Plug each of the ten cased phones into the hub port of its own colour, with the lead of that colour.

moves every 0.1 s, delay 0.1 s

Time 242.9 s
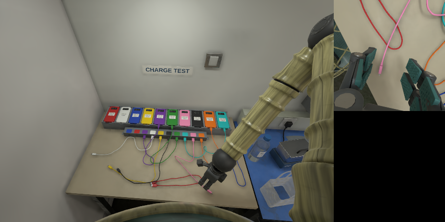C545 R550700329490599507561500579060e613542356

R499502496
hold
hold
R502508498500503500460e515516496
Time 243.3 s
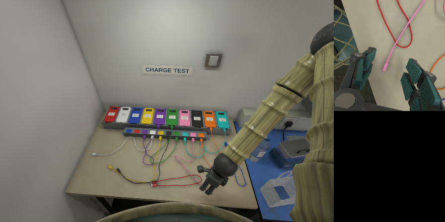C545 R550701327490599507558500582060e614544356

R504518496500505500460e528532493
R504524496500505500460e522536496
R502524497500504500473e513532499
R500518498e506523500
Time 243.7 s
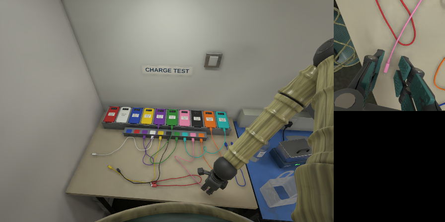C545 R551709326491599507563500578016e621558355

R500511499500501500500
R499505499
hold
hold
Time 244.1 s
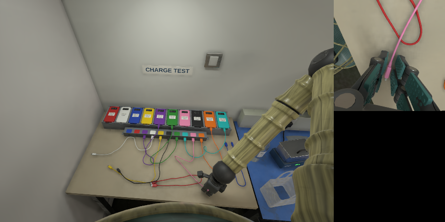C545 R551713326491599507564500577017e622561355

R500500500500500500483
hold
hold
hold
